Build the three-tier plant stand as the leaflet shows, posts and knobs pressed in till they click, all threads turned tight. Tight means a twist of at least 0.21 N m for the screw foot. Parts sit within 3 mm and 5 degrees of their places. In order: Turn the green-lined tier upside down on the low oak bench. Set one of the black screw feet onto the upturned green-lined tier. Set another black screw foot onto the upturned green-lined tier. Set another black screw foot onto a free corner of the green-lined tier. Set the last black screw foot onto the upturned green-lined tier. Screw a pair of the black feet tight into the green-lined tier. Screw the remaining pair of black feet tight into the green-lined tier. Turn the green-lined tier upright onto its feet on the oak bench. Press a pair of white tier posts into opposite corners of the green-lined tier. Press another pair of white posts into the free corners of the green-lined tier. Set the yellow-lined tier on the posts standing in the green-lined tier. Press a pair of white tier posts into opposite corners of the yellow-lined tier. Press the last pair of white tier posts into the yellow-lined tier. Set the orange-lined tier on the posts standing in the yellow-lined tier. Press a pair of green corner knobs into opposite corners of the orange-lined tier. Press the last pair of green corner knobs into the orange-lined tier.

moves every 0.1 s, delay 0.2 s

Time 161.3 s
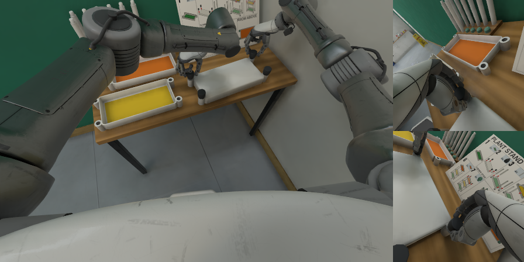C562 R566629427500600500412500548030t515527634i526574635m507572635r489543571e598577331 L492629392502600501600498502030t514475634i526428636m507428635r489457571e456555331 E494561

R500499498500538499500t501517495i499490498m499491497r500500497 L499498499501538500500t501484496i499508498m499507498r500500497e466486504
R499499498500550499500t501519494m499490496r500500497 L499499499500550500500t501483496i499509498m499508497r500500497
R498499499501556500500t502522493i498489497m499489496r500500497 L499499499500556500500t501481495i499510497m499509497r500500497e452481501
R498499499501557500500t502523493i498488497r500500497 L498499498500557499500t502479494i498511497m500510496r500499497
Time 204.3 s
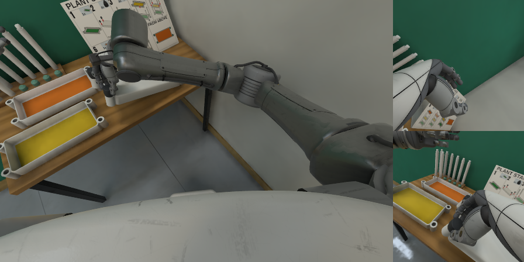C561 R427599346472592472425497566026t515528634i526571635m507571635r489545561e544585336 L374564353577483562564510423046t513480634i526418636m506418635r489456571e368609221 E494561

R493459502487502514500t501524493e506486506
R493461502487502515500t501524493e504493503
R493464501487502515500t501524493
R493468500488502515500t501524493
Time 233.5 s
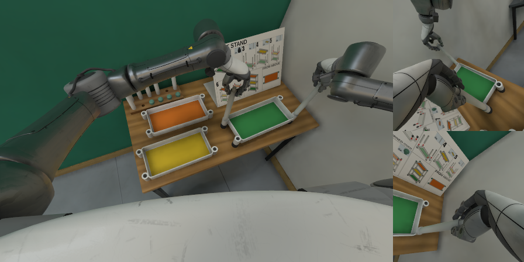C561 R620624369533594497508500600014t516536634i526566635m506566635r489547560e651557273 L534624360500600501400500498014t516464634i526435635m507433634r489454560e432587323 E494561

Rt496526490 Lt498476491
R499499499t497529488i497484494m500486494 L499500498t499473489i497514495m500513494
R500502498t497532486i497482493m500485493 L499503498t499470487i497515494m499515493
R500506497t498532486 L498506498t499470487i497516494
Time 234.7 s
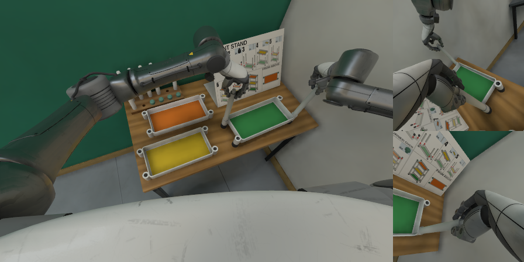C561 R620627370534594499508499600014t516536634i525565635m506566634r489547560e652561275 L535627362501600502400501498012t516463633i526437634m505433633r489454560e433589324 E494561

Rt504534485 Lt503469487
Rt504534485 Lt503469487
R502514499t504534485 L500513501t503469487
R502510499t504534485 L500507501t503469487
R502506498t504534485 L499501501t503469486
R501502498t504534485 L500496501t503469486i497513495
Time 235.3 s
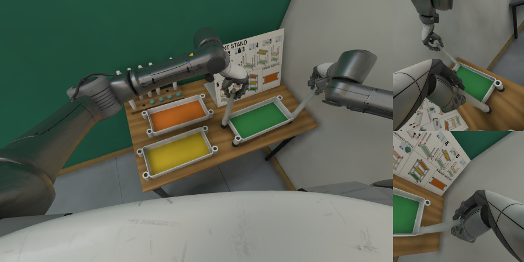C561 R620627370534594498508499600014t516536634i525565635m506566634r489547560e652561275 L535627361501600502400501498012t516463633i526437634m505433634r489454560e433589324 E494561

R501498498t504534485 L500493500t503469486
R501495498t504534485 L500492499t503469487
R500493498t504534485 Lt503469487
R498493498t504534485m500484493 Lt503469487
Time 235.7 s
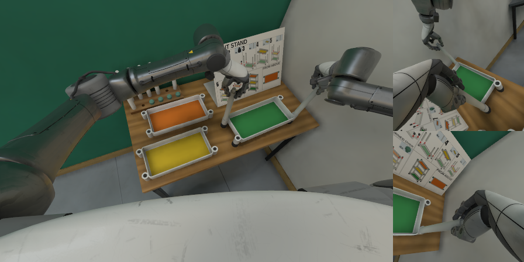C561 R620626368533594497508500600014t516536634i525566635m506566634r489547560e651559272 L534625360500600501400500498013t516463633i526436634m505433634r489454560e432588322 E494561

R498494498t504533485i497483493 L498498498t503470486m500516493
Rt504533485 Lt503470486
Rt504533485m499483492 L499499499t503469486
Rt504533485 Lt503470486
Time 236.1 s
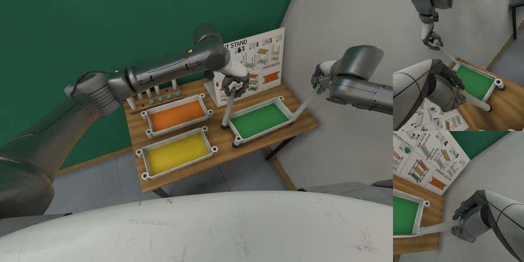C561 R620625368533594497508500600014t516536634i526566635m507567635r489547560e651558273 L534625360500600501400500498012t516463633i526436634m505433634r489454560e431588322 E494561

Rt504533485 Lt503470486
Rt504533485 Lt503470486
Rt504533485 Lt503470486
Rt504533485 Lt503470486m501516493
Rt504533485 Lt503470486
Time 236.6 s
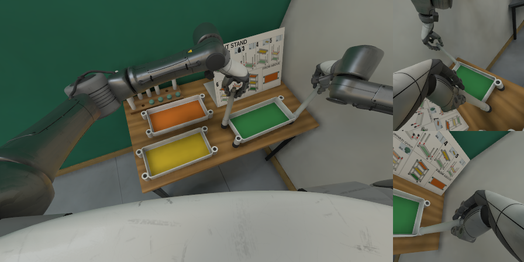C561 R620625368533594497508500600014t516536634i526566635m506566635r489547560e651558272 L534625360500600501400500498012t516463633i526436634m505433634r489454560e431588322 E494561

Rt504533485 Lt503470486
Rt504533485 Lt503470486
R499500499t502518494i499491497m500491496 L499500499t501484495i498507498m500508497
R499503499t500499500i500499500m500499500e499502503 L499503499t500499500i500501500m500501500
R499504499i500501500m500501500 L499504499t500501500i500499500m500499500
hold
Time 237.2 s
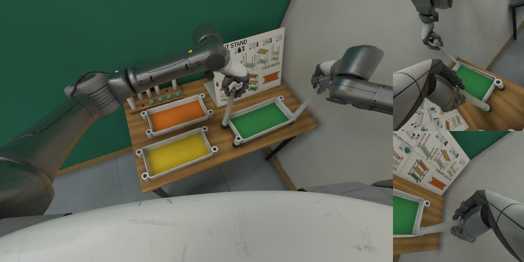C561 R620626368533594497508500600015t516536634i526566635m506567635r489547560e651558273 L534626360500600501400500498014t516464633i526436635m506432635r489454560e431588322 E494561

Rt500501500i499501500m500501500 Lt500500499i500499499m500499499
Rt500500499i500501500m500501500 Li500499500m500499500
R499493499t500497500i500505500m500504500 L499493499t500502500i500497500m500497500
R499483499t500497499m500505499 L499483499t500503500i500497500
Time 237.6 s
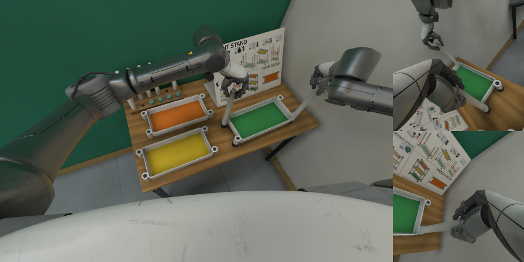C561 R620627368533594497508500600019t516533634i525568636m506569635r489547560e651558273 L534627360500600501400500498018t516466633i526434634m506430634r489454560e431588322 E494561

R498473499i500503500m500503500 L498473499
R495468500500499500500t500498500m501500500r500499503 L496467501500500501500t500503500m501500500r500501504
R485472504499495501500r500497506 L489468508500499502500t500502501i500498501r500501506
R471482509497489501500r500497507 L478472518501498502500m500501501r500501506
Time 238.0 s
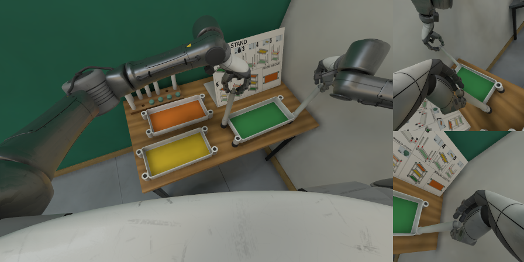C561 R619618369533594497508500600026t515530633i526572635m506573635r489547561e651552273 L533618360499600502400499498023t515469633i526431634m506427635r489454561e431584324 E494561

R458493514496485501500r500498507 L467479527502496503500m500501501r500501506
R450499518496482501500 L460482534502496504500i499499500r500501505
R446502519496481501500r500500503 L457483536502495505500r500501504
R446503518496481501500 L457483535502495505500r500501502
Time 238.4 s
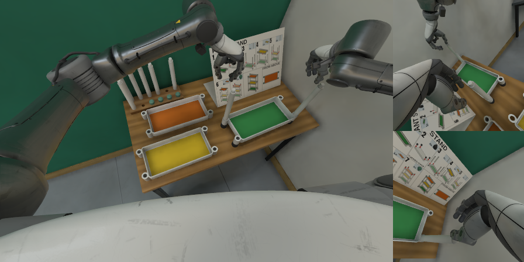C561 R604614374532595499488505599027t515529634i526572635m507572635r489543570e648557281 L521608371495600504400495493025t515470634i526429635m507428636r489456569e425576326 E494561

R446502517496481502500 L456484534503495505500
R446502518497480502500 L453487532503495504500
R445502518497480502500 L450492530504495503500e478486498
R445503518497481502500 L448497526505495503500
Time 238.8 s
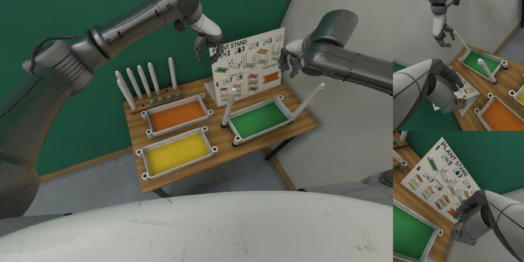C561 R582615381531595502462510592027t515529634i526572635m507572635r489544571e640566296 L503602385488599506402489486025t515470634i525428635m507428636r489457571e418568327 E494561

R445502518497481502500 L445501522505494502500
R445503518498481502500 L444506518505494501500
R446502518499481502500e468507534 L444510514506494501500
R446502517499481502500 L444515509507494500500
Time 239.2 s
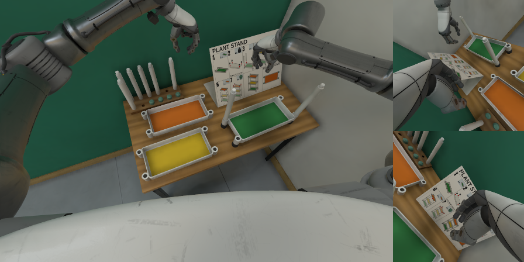C561 R560617389528596505438513577027t515529634i526572635m507572635r489544571e629572310 L481603395485598511403488478025t515470634i525428635m507428636r489457571e406567323 E494561

R446502517500481502500 L443517506508495500500
R446503517500481502500 L443519504507495499500
R446503517501481502500 L444520503507495499500
R446503517502482502500 L444521503507494498500
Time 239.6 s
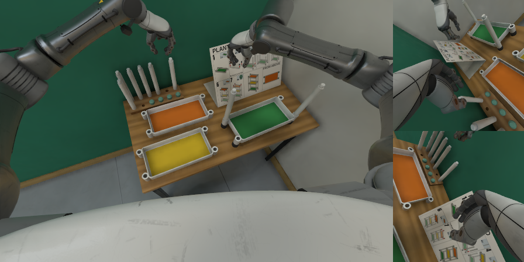C561 R537618397523597511419513558027t515529634i526572635m507572635r489544571e615574322 L458609398484597520405491469025t515470634i525428635m507428636r489457571e391572313 E494561

R446503517503482502500 L445521503508494499500
R447503516503482503500 L445521503507495499500
R447503517504482503500 L448520503507495499500
R448503517505482503500 L453520502506495499500
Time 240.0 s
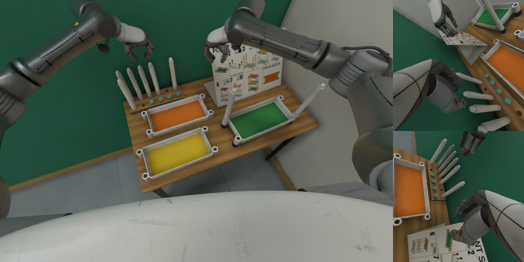C561 R515620404517597519407510535027t515529634i526572635m507572635r489544571e598575332 L436618400484595528408496461025t515470634i525428635m507428636r489457571e379578301 E494561

R448503517505482503500 L466520501505496499500
R448503516505483504500 L483520500
R448503517505483504500 L496515500
R449503517505482503500
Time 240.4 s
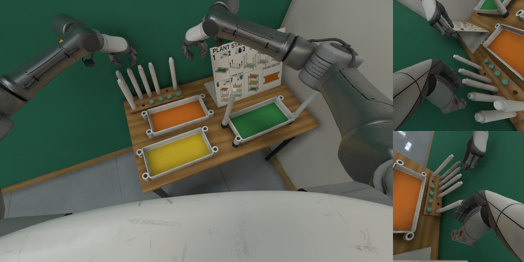C561 R493622411507596527401505511027t515529634i526572635m507572635r489544571e580575339 L421627401484593534410501456025t515470634i525428635m507428636r489457571e374582294 E494561

R452504516504483503500 L501500499
R457505514504485503500
R469509510503490502500
R485514504502495501500
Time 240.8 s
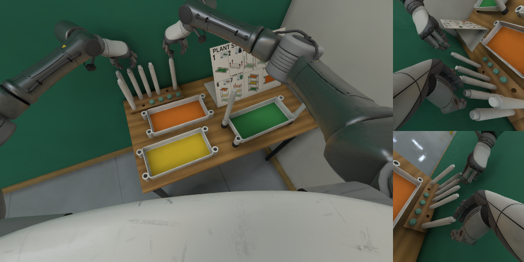C561 R472624418496594533401501487027t515529634i526572635m507572635r489544571e556572342 L421629401484593534410500456025t515470634i525428635m507428636r489457571e375583293 E494561

R498513500
hold
hold
R501499498
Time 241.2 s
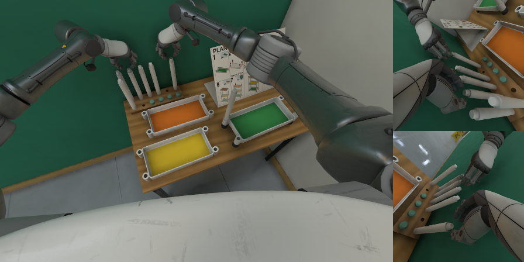C561 R468629420494594534402500482027t515529634i526572635m507572635r489544571e549573341 L421629401484593534410500456025t515470634i525428635m507428636r489457571e375583293 E494561

hold
hold
hold
R504498498 L503498499
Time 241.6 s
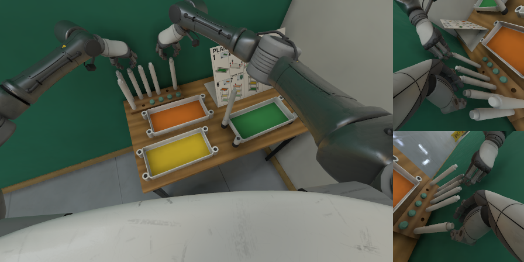C561 R468629420494594534402500483027t515529634i526572635m507572635r489544571e549573341 L421629401484593534410500456025t515470634i525428635m507428636r489457571e375583294 E494561

hold
hold
hold
R501506498 L501506498
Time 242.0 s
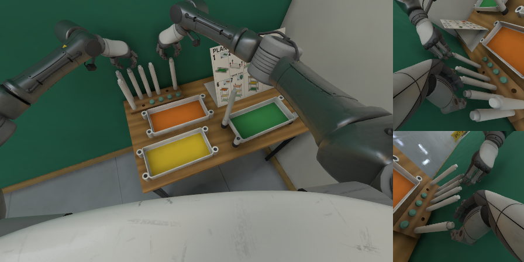C561 R468629420494594534402500483027t515529634i526572635m507572635r489544571e550573341 L422629401484593534410500456025t515470634i525428635m507428636r489457571e375583294 E494561

R501512498 L501513498
R501518498 L502519498
R501518498t500501500i500498500m500499500 L502518499t500498500i500501500m500502500
R502516497t501504500i500495500m500496500 L502516498t501495500i500504500m500505500
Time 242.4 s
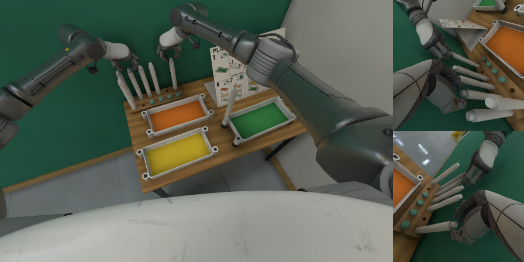C561 R468633420494594534402500483027t515529634i526572635m507572635r489544571e548575340 L422633401484593534410500456025t515470634i525428635m507428636r489457571e376585293 E494561

R502511498i500495500 L501511498m500506500
R501505498t501504500i500495500m500496500 L501506498t501496500i500504500m500506500
R501501498t500503500i500495500m500496500 L501502499500500501500t500501500i500504500m500501499
Rt500499500i500499500m500495500 L501501499t501490497i500504499m500505498r500500499
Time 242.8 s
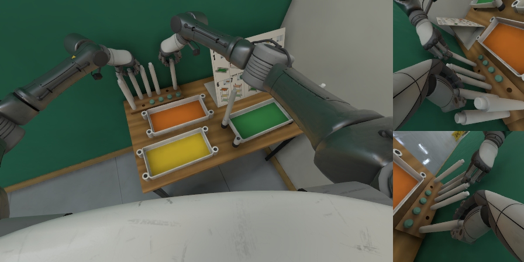C561 R468639420494594534402500483019t516532634i526567636m507568635r489544571e546578339 L422639401484593534410500456018t516467635i525432635m507433636r489457571e377588293 E494561

Rt501509497i499495498m500497498r500500499 Lt502479493i499507498m500509496r500500497
Rt502521493i498491496m499493496r500500497 Lt503470488i498511495m499513494
R501500498t503525491i498489496m499492495 Lt503472489r500500497
Rt502523492m499491496r500500497 Lt503473490i498513495m499513494r500500497
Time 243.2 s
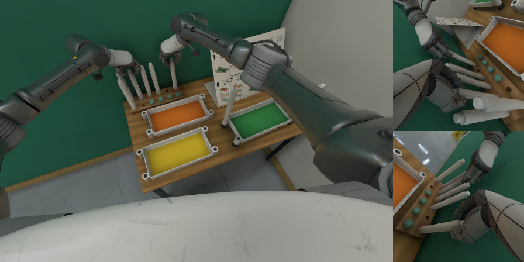C561 R468639420494594534402500483016t516533634i526565635m507566635r489544570e546578339 L422639401483593534410500456015t516465634i526433635m507434635r489457569e377588293 E494561

R501498498t502523492i498488496m500490496r500500497 L500498499t502474490r500500497
R502489498t502524492i498487496r500500497 L501490499t502474490r500500497
R502479498t502524491r500501497e506490503 L501481499t502474490r500499497
R503472497501501501500t502525491i497487495m499489495r500501497e512488505 L503473498t502474490r500499497
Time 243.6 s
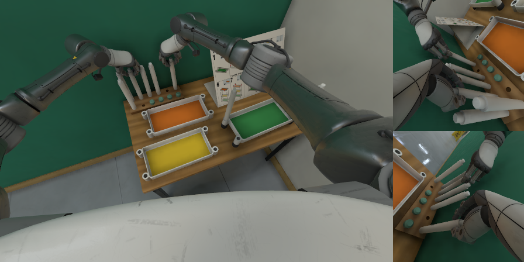C561 R468638419494594534402500483015t516535633i526565635m507566635r489544566e547577339 L422638401483593533410500456014t516464634i526432635m506435635r489457565e377588293 E494561

R506472495501503501500t502525491i497486495m499488495r500501497 L506472496500501500500t502474490r500499497
R513479490500507500500t502525491r500501497 L515476492500503500500t502474490i497514495r500499498
R520488485499512500500t502525491 L524483486500506500500t502475490r500499498
R526496480499516500500t502525491r500501498 L536489479500509500500t502475490r500498499
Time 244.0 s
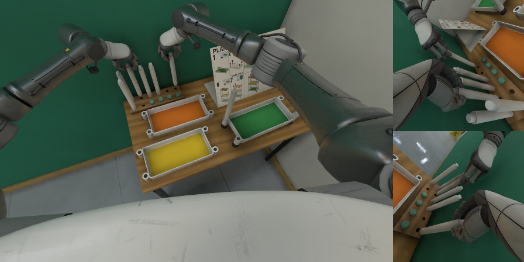C561 R471628418495594535401500487014t516535633i526565635m506566635r489545562e556575341 L425628399484593534409500458014t516464634i526432635m506435635r489455561e375584293 E494561

R530500476499519501500t502525491r500501499 L544492474499511500500t502474490
R531501474500520501500t502525491 L549494471499511500500t502474490e506501506
R531502474499520501500t502525491 L549495471499511500500t502474490
R532502475499520500500t502525491 L550495471499512500500t502474490
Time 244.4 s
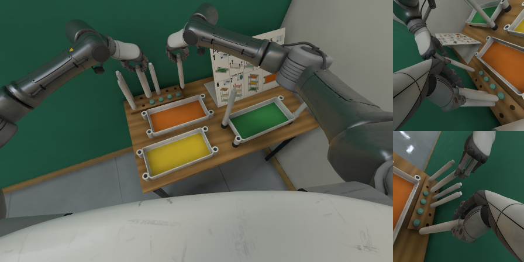C561 R482627409504594534401499513014t516535634i526565635m506566635r489546560e575581338 L441625390489593535404499471014t516464634i525432635m506435635r489453560e375584294 E494561

R534502475499521500500t502525491 L550495471499512500500t502475490
R538502475499521500500t501525491 L550495471499512500500t501475490
R543501476499520500500t501525490 L549494471499512499500t501475490
R549499478499519500500t501525490 L549494472499512499500t501474490
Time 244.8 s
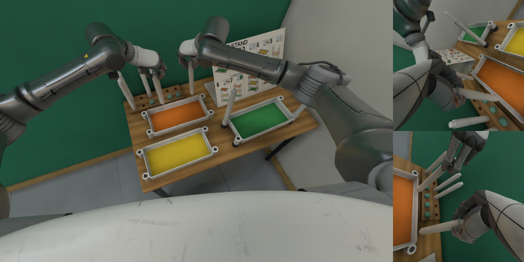C561 R496628399513594531409499541014t516535634i526565635m506566635r489546560e588589330 L461623379494593536401499487014t516464634i525432635m506435635r489453560e379586297 E494561

R554498480499517500500t501525490 L549495472499512500500t501474490
R557496484499513500500t501524491 L549495471499512500500t501475490
R559495489499509499500t501524490 L549495471499512500500t501475490
R559494493t501524490 L549494471499512500500t501475490
